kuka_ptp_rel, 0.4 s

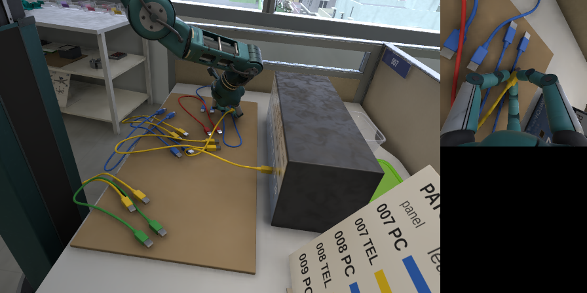R joints -25 21 52 35 -92 3, 410 290 26, 19 55 -81, 97 3 24, 14, tips 0 -17 150, 13 7 150, -12 7 150. Torso joints 762. Base. Camera 394 -535 442, -2 82 -57, 100 7 7

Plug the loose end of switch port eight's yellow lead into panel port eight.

PTP_REL {A1 0.05, A2 -1.34, A3 4.81, A4 0.07, A5 -2.78, A6 1.86}
GRIP(0.0)
SET_index({index_x 0.7, index_y -1.4, index_z 0.4})
